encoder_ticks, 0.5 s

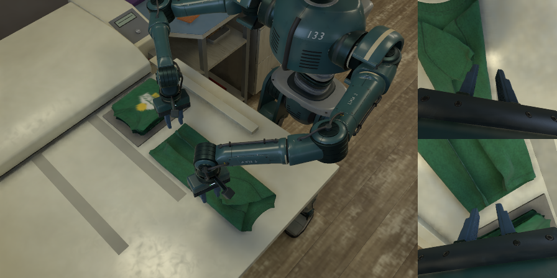R joints 75 53 -86 108 -102 83 -15, 440 -223 982, 4 2 -100, 94 -33 3, 32. L joints 90 13 -103 64 97 -78 -59, 559 69 993, -1 0 -100, 95 -32 -1, 32. Torso joints 492. Base. Camera 928 500 2040, -39 -45 -80, -71 71 -5
2905,2647,1069,3281,888,2995,1880,32,3070,2199,873,2771,3147,1157,1375,32,492,0,0,2048

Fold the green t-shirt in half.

2873,2684,1083,3343,838,2964,2115,32,3056,2162,889,2748,3132,1147,1184,32,492,0,0,2048
